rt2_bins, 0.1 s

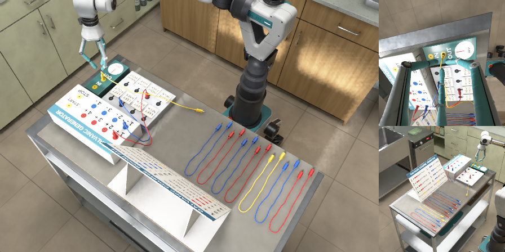R 608 -411 146, 11 6 -99, -81 58 -6, 22, tips 0 -17 200, 15 9 200, -15 9 199. Base. Camera 1078 501 1157, -41 -36 -84, -67 74 1

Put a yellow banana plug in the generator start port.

0 123 139 140 132 131 115 222 128 128 128 128 128 128 128 128 128 128 128 128
